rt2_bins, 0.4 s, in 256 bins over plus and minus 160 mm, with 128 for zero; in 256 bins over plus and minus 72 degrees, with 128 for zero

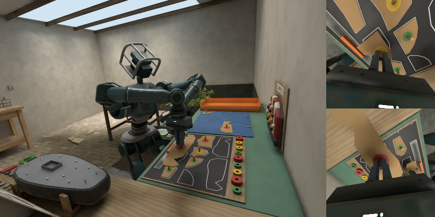R 525 -208 222, -1 0 -100, -100 -3 1, 10. L 367 -35 90, -1 0 -100, 86 -50 -1, 11. Base. Camera 962 -719 559, -69 68 -25, 71 69 -10

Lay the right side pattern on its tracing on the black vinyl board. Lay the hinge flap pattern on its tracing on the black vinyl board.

0 128 128 128 128 128 128 254 129 130 98 128 128 128 254 128 128 128
